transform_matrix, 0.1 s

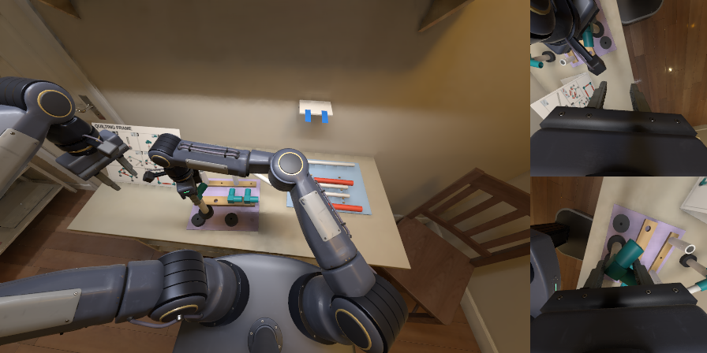R 333 293 227, -1 -1 -100, 88 47 -2, 50. L 274 420 391, 0 0 -100, -93 36 0, 42. Base. Camera 45 12 780, 58 6 -81, 11 -99 0
right matrix: -0.467 0.884 -0.010 0.333 0.884 0.467 -0.014 0.293 -0.008 -0.016 -1.000 0.227; gripper: 0.050
left matrix: -0.357 -0.934 -0.004 0.274 -0.934 0.357 0.001 0.420 0.000 0.004 -1.000 0.391; gripper: 0.042
base: 0.000 0.000 0.000

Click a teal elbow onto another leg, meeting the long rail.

right matrix: -0.596 0.803 -0.008 0.333 0.803 0.596 -0.017 0.282 -0.009 -0.017 -1.000 0.252; gripper: 0.040
left matrix: -0.323 -0.946 -0.006 0.296 -0.946 0.323 0.004 0.414 -0.002 0.007 -1.000 0.381; gripper: 0.045
